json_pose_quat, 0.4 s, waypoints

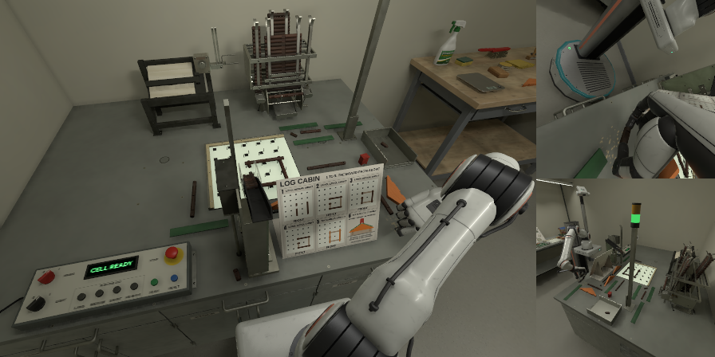R 420 -466 837, 39 5 -92, -38 92 -12, 18, tips 24 40 154, 24 94 156, 9 64 89, -14 60 79, -31 60 72. Base. Head -12 47. Camera 19 137 1642, 67 -14 -73, -21 -98 0
{"arm": {"position": [0.420, -0.466, 0.837], "rotation": [0.200, -0.204, 0.958, -0.019], "gripper": 0.018, "thumb": [0.024, 0.040, 0.154], "index": [0.024, 0.094, 0.156], "middle": [0.009, 0.064, 0.089], "ring": [-0.014, 0.060, 0.079], "little": [-0.031, 0.060, 0.072]}, "base": [0.000, 0.000, 0.000], "head": [-0.208, 0.821]}

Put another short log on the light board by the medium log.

{"arm": {"position": [0.503, -0.454, 0.846], "rotation": [0.315, -0.446, 0.837, -0.039], "gripper": 0.003, "thumb": [0.025, 0.045, 0.153], "index": [0.025, 0.088, 0.154], "middle": [0.009, 0.063, 0.089], "ring": [-0.014, 0.061, 0.079]}, "head": [-0.205, 0.819]}
